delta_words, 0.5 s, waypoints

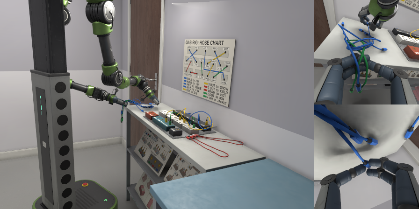R 22 446 1823, 54 71 46, -36 -30 88, 2, tips 0 -10 130, 12 12 131, -12 6 129. L -204 444 1740, 89 41 23, 32 -19 -93, 0, tips 0 3 129, 12 -2 131, -12 -3 130. Base. Camera 1334, 1 24 97, 100 -3 0

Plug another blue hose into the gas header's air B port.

R left 6 up 98 away 7 close 2t500511494i500487492m500493496 L right 0 tipaway 0t500494496i500505497m500505497 B500500500
